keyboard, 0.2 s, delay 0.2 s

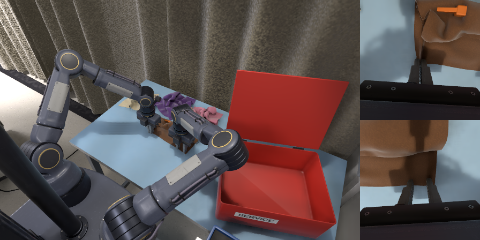R 7 854 647, 0 100 0, 83 0 -56, 26. L -146 854 755, 0 100 1, 83 0 -56, 2. Base. Camera 868, 0 72 70, 100 0 0

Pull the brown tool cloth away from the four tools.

R> r1 x4 L> x2
